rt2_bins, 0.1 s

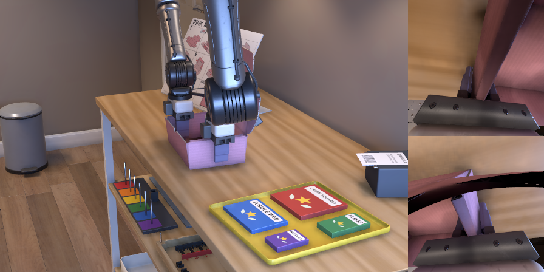R 195 98 29, 0 2 -100, -7 -100 -2, 17. L 165 322 29, 0 0 -100, -7 -100 0, 17. Base. Camera -397 -1339 645, 34 88 -34, 93 -36 -1

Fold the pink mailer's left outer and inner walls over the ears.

0 128 127 126 126 128 128 230 128 128 127 128 128 128 230 128 128 128
